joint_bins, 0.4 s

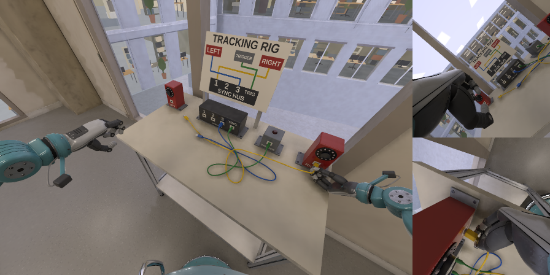R joints -12 45 17 89 94 -53 115, 447 -442 52, 83 56 -1, -1 1 -100, 0, tips 10 38 125, 25 57 127, 6 48 126. L joints -11 76 5 126 63 -17 3, 466 292 218, 52 -24 -82, -66 50 -57, 16, tips 17 -25 107, 17 -68 108, 6 -43 74. Torso joints 363. Base. Head 0 46. Camera 129 1 570, 70 0 -72, 0 -100 0

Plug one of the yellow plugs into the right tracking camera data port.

128 128 128 127 129 128 127 0 128 128 128 128 128 128 128 128 128 128 128 128 128 128 128 128 43 128 128 128 128 128 128 128 128 128 128 128 128 128 128 128
